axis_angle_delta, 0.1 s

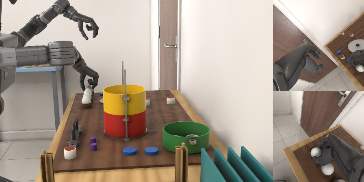R 452 132 50, -10 22 -97, 86 51 3, 20, tips 15 23 124, 15 71 125, 6 43 72, -10 41 64, -21 39 58. L 467 264 300, 25 -5 -97, -95 16 -26, 25, tips 15 -27 125, 23 -66 125, 7 -67 125, -10 -40 66, -22 -39 59. Base. Camera 556 -1627 456, 8 97 -24, 100 -8 -2

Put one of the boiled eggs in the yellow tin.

right position: 0.0 -0.1 0.9; gripper: 0.4; thumb: 0.0 1.1 -0.2; index: 0.1 -1.2 -0.2; middle: 0.0 0.0 -0.3; ring: 0.0 0.0 -0.3; little: 0.1 0.0 -0.2
left position: 0.0 0.0 0.0; thumb: 0.0 0.0 -0.1; index: 0.0 0.0 0.0; middle: 0.0 0.0 0.0; ring: 0.0 0.0 0.0; little: 0.0 0.0 0.0
base: 0.0 0.0 0.0
